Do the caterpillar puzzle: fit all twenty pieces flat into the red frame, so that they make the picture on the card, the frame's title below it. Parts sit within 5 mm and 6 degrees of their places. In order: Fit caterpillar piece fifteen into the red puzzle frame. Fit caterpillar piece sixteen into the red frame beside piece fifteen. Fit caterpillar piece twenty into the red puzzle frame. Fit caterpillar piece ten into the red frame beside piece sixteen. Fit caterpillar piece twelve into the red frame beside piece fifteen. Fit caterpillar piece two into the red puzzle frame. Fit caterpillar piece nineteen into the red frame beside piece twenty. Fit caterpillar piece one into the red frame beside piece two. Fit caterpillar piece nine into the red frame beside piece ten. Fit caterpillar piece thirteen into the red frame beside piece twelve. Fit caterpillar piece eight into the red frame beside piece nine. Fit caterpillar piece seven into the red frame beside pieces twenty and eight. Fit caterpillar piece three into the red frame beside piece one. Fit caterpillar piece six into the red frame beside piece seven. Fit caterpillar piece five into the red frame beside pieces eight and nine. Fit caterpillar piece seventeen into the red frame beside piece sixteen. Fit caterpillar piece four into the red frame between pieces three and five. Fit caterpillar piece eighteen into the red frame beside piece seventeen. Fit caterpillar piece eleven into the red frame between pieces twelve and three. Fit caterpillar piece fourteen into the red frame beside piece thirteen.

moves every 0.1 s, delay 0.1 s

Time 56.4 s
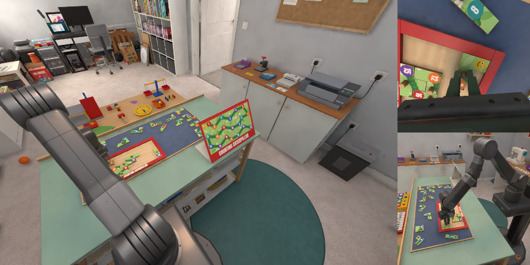C544 R366685379500600499415500553021e397552332 E462544

R501494499
R501486499
R499480502500500500505
R495479507500502500500
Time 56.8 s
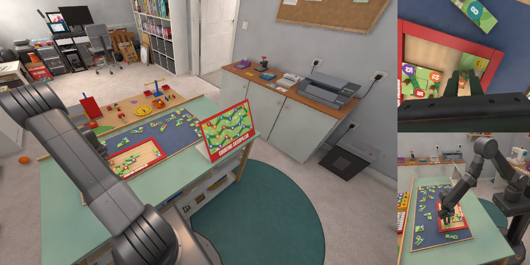C544 R366682379500600500415500553020e398550331 E462544

R489483515500505500500
R481489525500507500500
R475493534500509500500
R471496540500512500500
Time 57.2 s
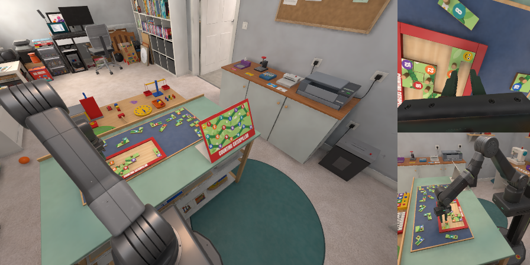C544 R359675388500600499420500559025e397553334 E462544

R469499542501513500500
R468501543501512500500
R470503539500511500500
R475505533500510500500
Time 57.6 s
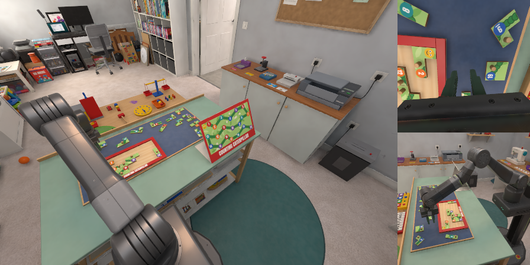C544 R347675403500600500430500571025e393566340 E462544

R482507525501508501500
R488510516501505501500
R494509508
hold
